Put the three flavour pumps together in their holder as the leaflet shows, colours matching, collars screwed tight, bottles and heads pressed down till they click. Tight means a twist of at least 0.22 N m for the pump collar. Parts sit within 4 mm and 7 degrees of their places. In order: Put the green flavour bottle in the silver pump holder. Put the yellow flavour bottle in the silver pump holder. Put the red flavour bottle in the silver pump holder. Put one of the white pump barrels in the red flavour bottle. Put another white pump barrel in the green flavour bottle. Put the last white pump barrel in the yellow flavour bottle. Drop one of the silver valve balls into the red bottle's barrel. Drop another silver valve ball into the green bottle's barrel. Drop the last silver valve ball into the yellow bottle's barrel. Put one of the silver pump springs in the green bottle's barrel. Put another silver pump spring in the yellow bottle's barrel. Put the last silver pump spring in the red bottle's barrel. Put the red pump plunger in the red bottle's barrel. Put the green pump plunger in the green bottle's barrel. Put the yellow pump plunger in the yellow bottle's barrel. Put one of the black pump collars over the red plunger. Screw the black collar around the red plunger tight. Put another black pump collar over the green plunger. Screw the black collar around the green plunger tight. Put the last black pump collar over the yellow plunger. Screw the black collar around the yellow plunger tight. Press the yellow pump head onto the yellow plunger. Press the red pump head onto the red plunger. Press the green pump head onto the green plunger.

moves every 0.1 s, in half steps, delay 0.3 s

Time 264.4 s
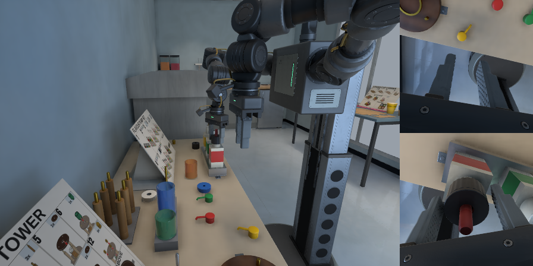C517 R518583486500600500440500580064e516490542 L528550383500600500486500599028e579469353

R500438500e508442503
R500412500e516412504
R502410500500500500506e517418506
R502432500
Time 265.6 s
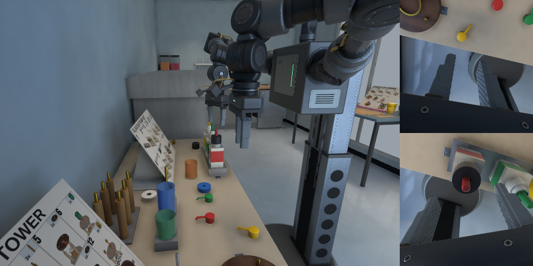C517 R518562486500600500440500580070e519473544 L528550383500600500486500599028e579469353

B500500501
B504500507
B511500519
L500500498 B518501533
B525501546
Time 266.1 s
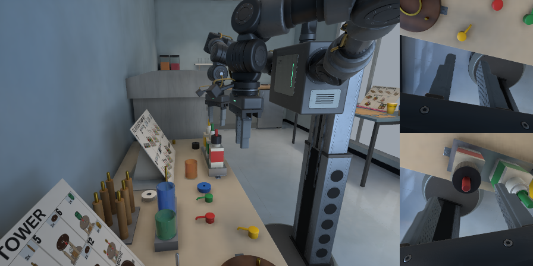C517 R518562486500600500440500580070e519473543 L528550382500600499485500599028e579469353

R497502495 B532502556
L499502496 B538502564
R500500498 B542503572
R500500498 B543503576
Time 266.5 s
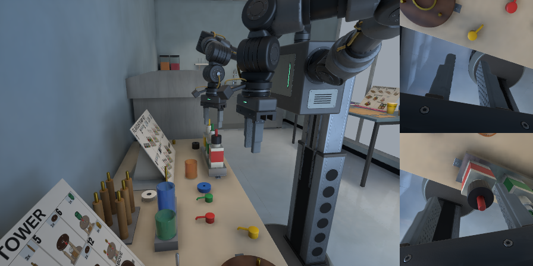C517 R511562471500600500430500572070e505473529 L534550370500600499473501596028e588470347

L502500498 B544503579
B544503577
B543503574
B540503569
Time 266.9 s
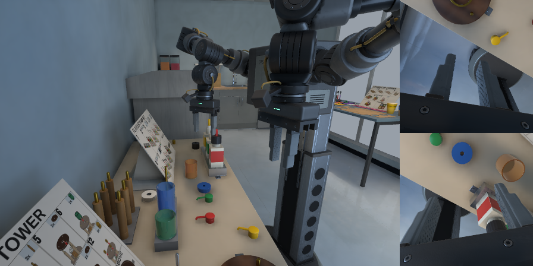C517 R503562443500600500416500555070e484473498 L547550349500600499453500588028e606470339

L500500502 B534502560
B528502550
L501498504 B522501537
B515501525
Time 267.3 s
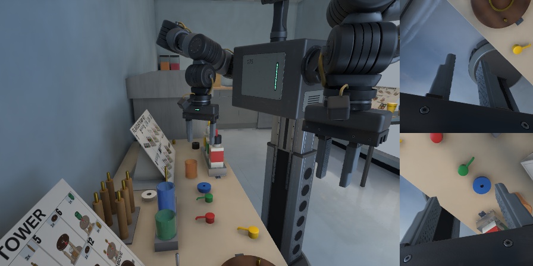C517 R501562416500600500407500537070e471473467 L563550333500600500436500577028e623470335

R499498504 L497498504 B506500511
R497500506 L495498505
hold
hold
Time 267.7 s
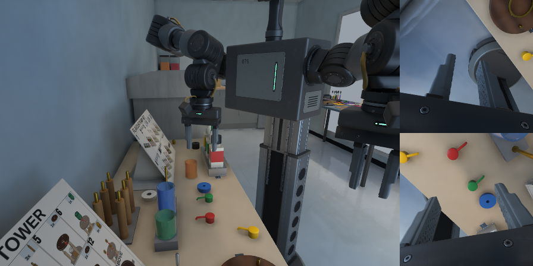C517 R501562406500600500404500529070e468473454 L570550328500600500430500572028e629470335

hold
hold
L500500498
R500498502
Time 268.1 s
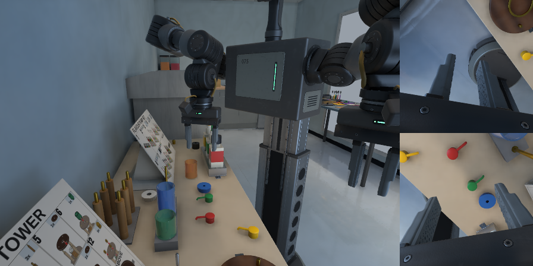C517 R501562407500600500404500529070e468473454 L570550329500600499430501572028e629470335

hold
hold
hold
R489502505500486500500
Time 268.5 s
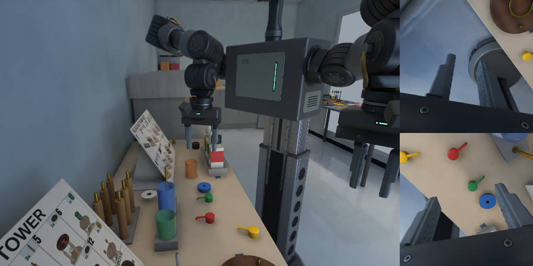C517 R501562407500600500404500529070e468473454 L570550329500600500430500572028e629470335

R476504513500468500500
R457508522500446500500
R441512530500430500500
R433514533500418500500
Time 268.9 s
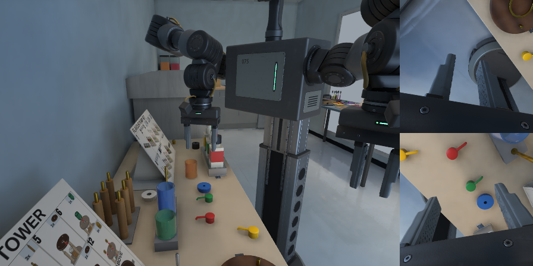C517 R499562408500600500402500519070e466472456 L570550328500600500430500571028e629470335

R433514533500416500500e468484542
R433512531500414500500
R433512529500414500500
R432512525500416500500
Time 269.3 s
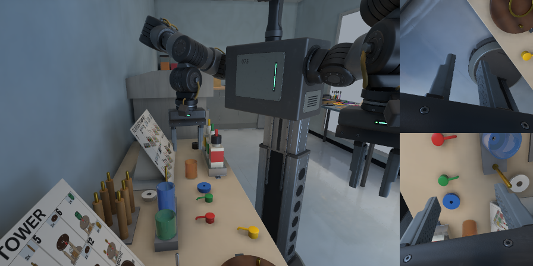C517 R486565414500600500406500466070e459471463 L570550329500600500430500571028e629470335

R430512523500414500500
R431512521500414502500e484490528
R431514519500414502500e489486525
R431514517500416500500
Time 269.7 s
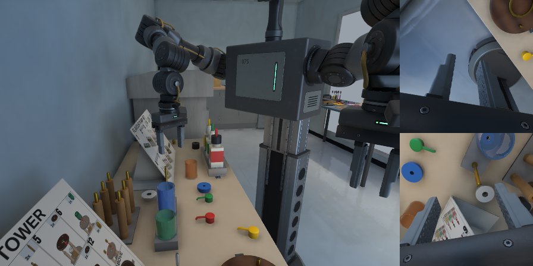C517 R473568419501600500442500418070e454469471 L570550329500600500430500571028e629470335

R429512515500416500500e483506522
R428512512500414500500e477522523
R428514510500414500500e477526521
R428516508500414500500e479530517
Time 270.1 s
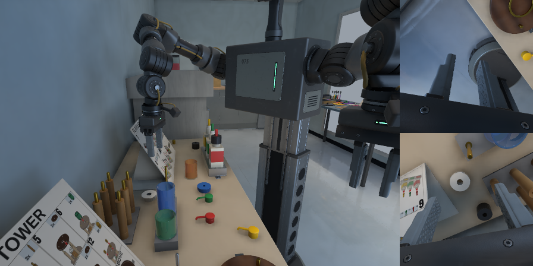C517 R458570423500600500500500400070e451468476 L570550328500600500430500571028e629469335

R428514508498414502500e482528516
R435518505498420502500e484532510
R437524501500426502500e488538502
R444550498500434500500e489558492
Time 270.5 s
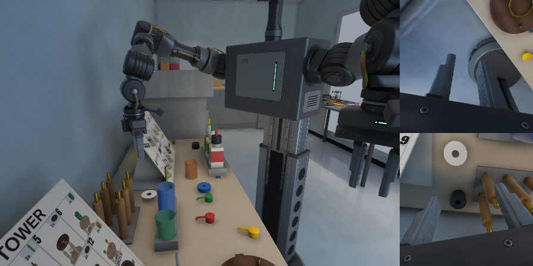C517 R443573424501600500557500418070e447474479 L570550329500600500430500571028e629470335

R448574497500440500500e492572487
R450592497500444502500e497582481
R450596497500444502500e501586478
R454592496500446502500e510586473
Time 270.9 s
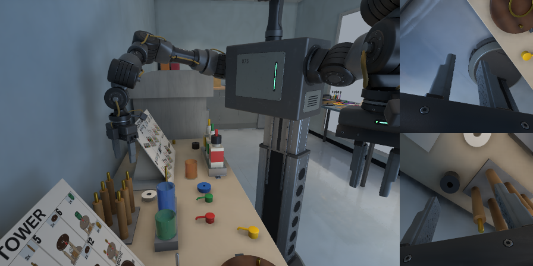C517 R431583424501600500589499454070e444485478 L570550329500600499430500571028e629469335

R460584497498452502500e511582475
R470560496498466502500e513560482
R482538498500478502500e512540486
R492518499500488500500
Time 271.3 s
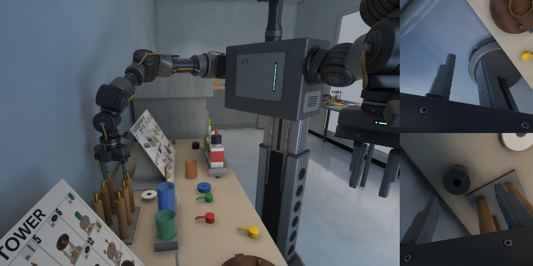C517 R422601424500600500599500490070e446503473 L570550328500600499430500571028e629469335

hold
hold
hold
hold
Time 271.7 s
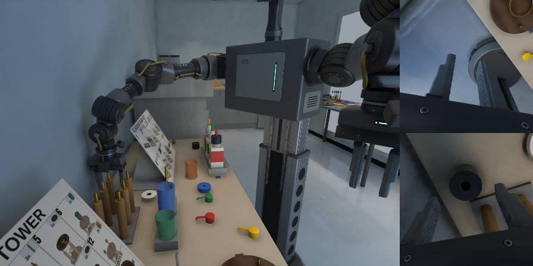C517 R419607423501600500600499501070e448508471 L570550328500600500430500571028e629470335

R500514500
R500532500500500502500
R500552500
R498558502e518558484
R500552502
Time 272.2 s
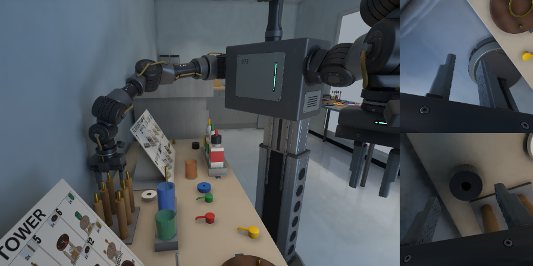C517 R419609424500600500600500500070e449510470 L570550329500600500430500571028e629470335

R500534500
R500516500
hold
hold
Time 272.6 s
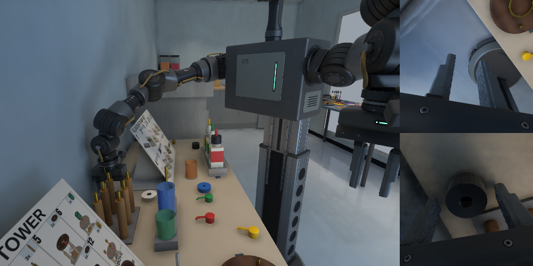C517 R419619424500600500600500500070e452520468 L570550328500600500430500571028e629470335

hold
R498498500500500500469
hold
hold
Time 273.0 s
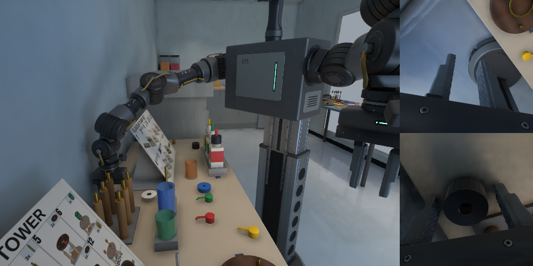C517 R419620424500600500600500500070e452521468 L570550329500600500430500571028e629470335

R502500500
hold
hold
R500498500
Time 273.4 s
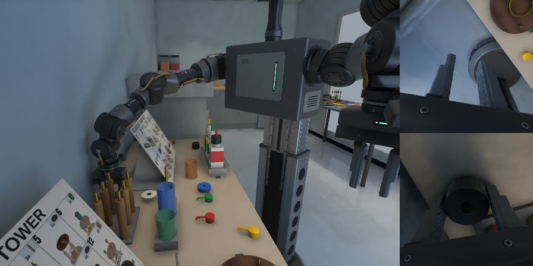C517 R419620424500600500600500500047e453520468 L570550329500600500430500571028e629470335

R500480500
R500456500
R500420502
R502394502
R512382500500490498500
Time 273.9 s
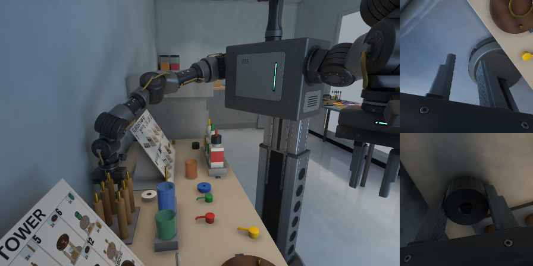C517 R419618423499600500600501501047e451517469 L570550328500600500430500571028e629470335

R528388500500480498500
R548404501502464498500
R563418499502450500500
R571428496500442500500
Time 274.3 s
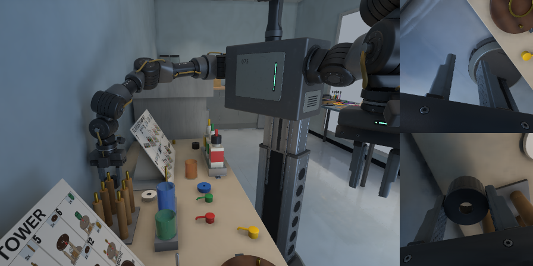C517 R421597423499600500600501505047e445499475 L570550329500600500430500571028e629470335

R574434492500440498500
R575440486502438498500
R575448482502436498500
R574458474502432498500
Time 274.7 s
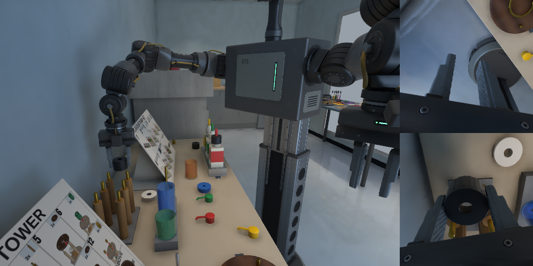C517 R433580423499600499592502539047e444485479 L570550329500600500430500571028e629470335

R573466468500430498500
R572472461500430500500
R570474457500430500500
R569472453500430500500
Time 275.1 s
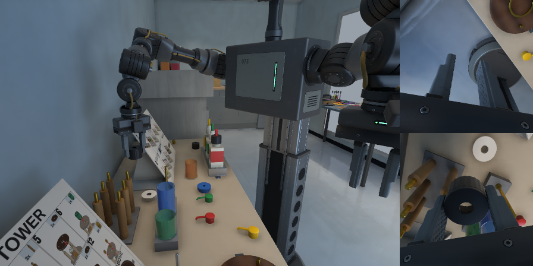C517 R448570418499600500564500577047e449476475 L570550329500600500430500571028e629470335

R566472448500432500500
R557474449500438500500
R549478454500446498500
R535484466500460498500
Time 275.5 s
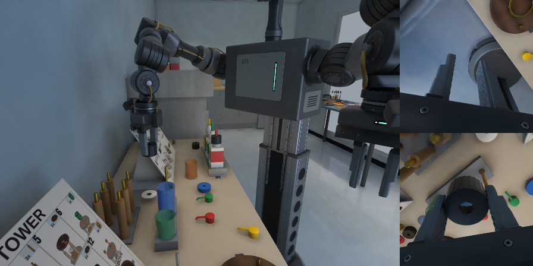C517 R463564409499600500519501598047e458470465 L570550329500600499430501571028e629469335

R521490479500476500500
R509494491500490500500
R502498498500496500500
hold
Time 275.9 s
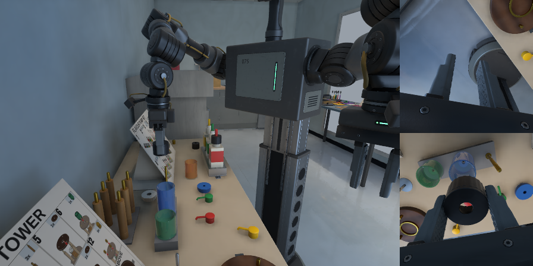C517 R472560401500600500485500599047e466467459 L570550328500600500430500571028e629470335

hold
R500500500
B496500494
B488500483
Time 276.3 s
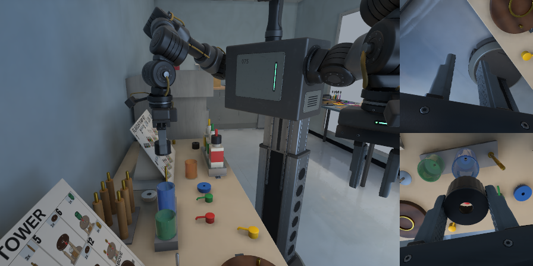C517 R472560400500600500482500598047e466466458 L570550329500600500430500571028e629470335

B479501469
R501496508 L501496508 B472501457
R501496510 B465502448
L499496506 B458502439
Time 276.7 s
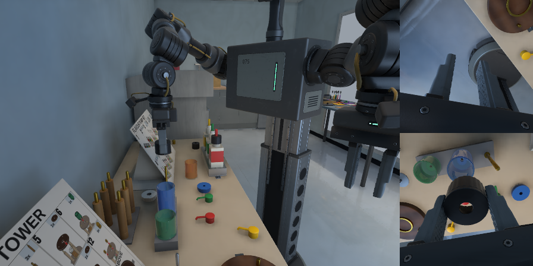C517 R472560407500600501486499599047e469466466 L566551331500600500433500574028e626470335

L500498502 B452503431
R504498501 B449503425
R504498503 B446504420
L502498502 B445504420
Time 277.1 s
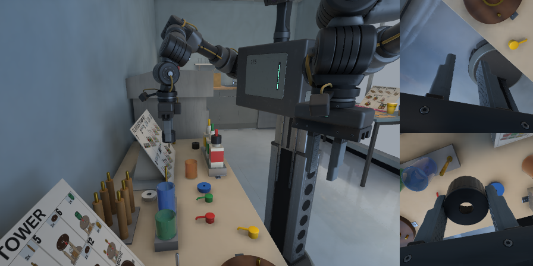C517 R474560437500600500503500600047e481466495 L554550346500600500447501585028e613469339

B444504420
B446504423
B449504426
B453503433
